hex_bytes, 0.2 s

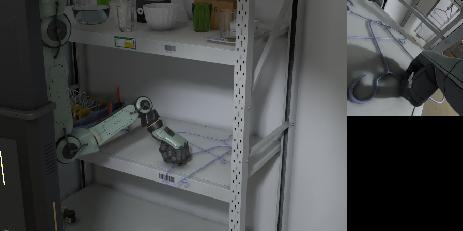R 2 903 1906, 2 100 0, 94 -2 -34, 0, tips 22 46 129, 26 63 131, 8 53 84, -14 49 75. Base. Camera 901, 0 35 94, 100 1 0

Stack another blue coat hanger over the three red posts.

8008017BF800800800FFF80080F7F58037F37F38008017E88008037F0800800800
